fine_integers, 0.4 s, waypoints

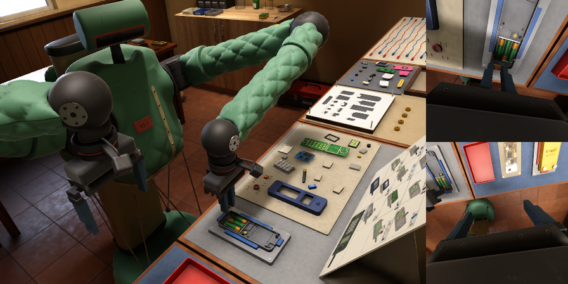R 529 -439 260, 0 0 -100, 0 -100 0, 110. L 574 -174 53, 0 0 -100, -4 -100 0, 17. Camera 954 -671 659, -53 65 -54, 81 57 -11
52886,-43855,25960,-31394,-20,42,11000,57374,-17380,5270,31390,-550,34,1725

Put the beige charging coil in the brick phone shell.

52884,-43854,25959,-31392,-21,33,11000,57194,-17566,5108,31429,-736,38,1340
